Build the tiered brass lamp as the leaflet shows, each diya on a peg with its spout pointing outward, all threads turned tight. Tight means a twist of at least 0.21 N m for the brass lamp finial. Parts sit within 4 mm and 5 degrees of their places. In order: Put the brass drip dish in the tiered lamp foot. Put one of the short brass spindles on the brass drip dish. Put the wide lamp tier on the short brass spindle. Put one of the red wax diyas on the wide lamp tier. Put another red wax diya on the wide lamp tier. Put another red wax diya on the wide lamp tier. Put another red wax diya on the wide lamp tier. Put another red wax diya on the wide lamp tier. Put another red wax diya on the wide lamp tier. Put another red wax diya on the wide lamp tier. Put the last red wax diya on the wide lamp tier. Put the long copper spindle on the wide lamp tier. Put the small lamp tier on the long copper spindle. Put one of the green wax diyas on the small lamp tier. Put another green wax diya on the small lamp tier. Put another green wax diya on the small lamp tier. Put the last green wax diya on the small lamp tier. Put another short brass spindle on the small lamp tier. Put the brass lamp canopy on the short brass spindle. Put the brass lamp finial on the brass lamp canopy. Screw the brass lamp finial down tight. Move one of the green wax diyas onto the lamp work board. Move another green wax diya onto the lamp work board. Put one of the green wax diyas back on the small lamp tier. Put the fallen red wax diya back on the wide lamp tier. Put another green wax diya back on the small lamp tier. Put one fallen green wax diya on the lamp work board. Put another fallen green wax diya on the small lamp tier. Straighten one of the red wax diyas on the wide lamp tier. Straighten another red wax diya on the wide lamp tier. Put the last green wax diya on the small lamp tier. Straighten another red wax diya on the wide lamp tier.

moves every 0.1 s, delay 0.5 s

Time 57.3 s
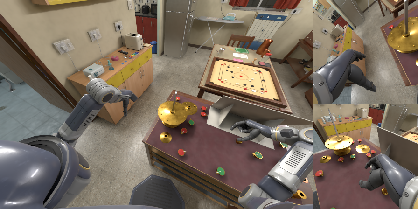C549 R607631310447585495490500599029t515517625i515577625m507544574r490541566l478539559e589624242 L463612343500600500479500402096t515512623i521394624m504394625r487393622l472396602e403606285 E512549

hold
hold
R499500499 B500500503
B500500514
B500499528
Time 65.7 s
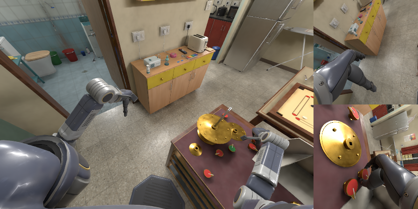C549 R661667316540591487530500595021t515523624i516571625m507545563r490542556l478542551e584627240 L463612343500600500479500402096t515512623i521394624m504394625r487393622l472396602e403606285 E512549

R480479521500482500500
R479485522500482500500
R479487521500482501500
R479489520500482501500
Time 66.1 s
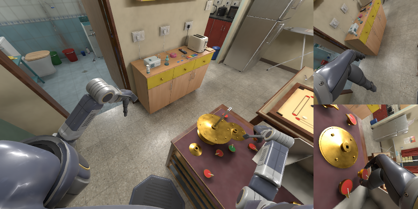C549 R660659318541591489526500597021t515523624i516571625m507545563r490543556l478542551e586626240 L463612343500600500479500402096t515512623i521394624m504394625r487393622l472396602e403606285 E512549

R479490519500481500500
R478490518500481500500
R477490517501482500500
R476490515501482500500
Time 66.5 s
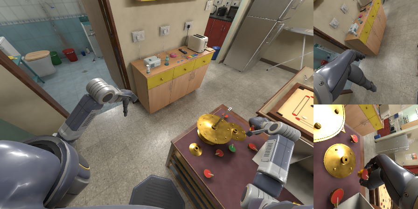C549 R652650327543590500500500600021t515523624i516571625m507545563r490543556l478542551e590624241 L463612343500600500479500402096t515512623i521394624m504394625r487393622l472396602e403606285 E512549

R476490512500482500500
R476490511500482500500
R474490510500481501500
R473490508500481501500
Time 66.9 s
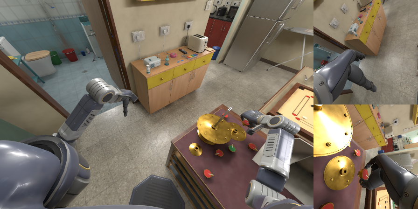C549 R642645337541591511472500596021t515523624i516571625m507545563r490543556l478542551e593621244 L463612343500600500479500402096t515512623i521394624m504394625r487393622l472396602e403606285 E512549

R473490506500482500500
R471490504500482500500
R471489503500482500500
R471490502500482500500e506493506
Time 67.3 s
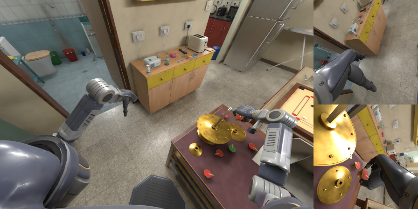C549 R632641343536590522447500585021t515523624i516571625m507545563r490543556l478542551e596619248 L463612343500600500479500402096t515512623i521394624m504394625r487393622l472396602e403606285 E512549

R470491501500481500500
R470491501500481501500
R471494501500482501500
R472498501500483500500
